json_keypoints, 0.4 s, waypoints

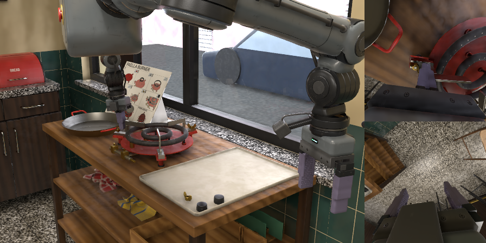R 337 -518 1117, 0 0 -100, 0 -100 0, 94. L 136 579 934, 11 -9 -99, 77 -62 14, 0. Base. Camera -124 -1126 1484, 28 91 -30, 95 -30 -1
{"right": {"points": [336.7, -518.5, 1237.0, 336.7, -461.4, 1117.0, 336.6, -575.4, 1117.0]}, "left": {"points": [122.7, 590.2, 1052.3, 143.6, 573.2, 934.9, 128.3, 585.6, 932.1]}, "base": [0.0, 0.0, 0.000]}

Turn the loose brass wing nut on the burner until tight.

{"right": {"points": [336.6, -518.8, 1237.4, 336.6, -461.7, 1117.4, 336.5, -575.7, 1117.4]}, "left": {"points": [86.3, 582.1, 1052.1, 107.0, 564.6, 934.7, 91.7, 577.0, 931.9]}}
